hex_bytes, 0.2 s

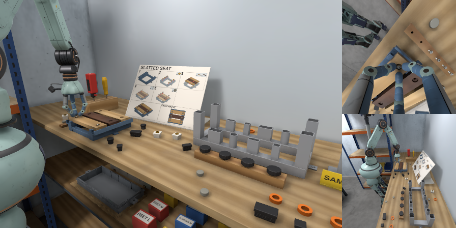R -441 280 911, 2 100 -5, 44 4 90, 16, tips 0 -16 146, 14 8 146, -14 8 147. Base. Camera 354, 0 30 95, 100 2 0

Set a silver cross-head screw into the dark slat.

86F85B7C47F780B7F2E34800800800800800800800800800800800800
